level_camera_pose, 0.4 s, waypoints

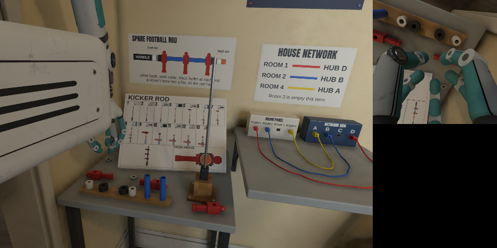R -232 270 569, 0 100 0, -72 0 70, 37, tips 0 -29 147, 24 -8 147, 15 21 147, -15 21 147, -24 -8 147. Base. Camera 422, 2 31 95, 100 -5 0
R442567392500600500428500570037t500500500i500500500m500500500r500500500l500500500 B500500500

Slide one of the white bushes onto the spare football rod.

R428573388500600500429500571022t500509496i487504494m492489494r508489494l513505494
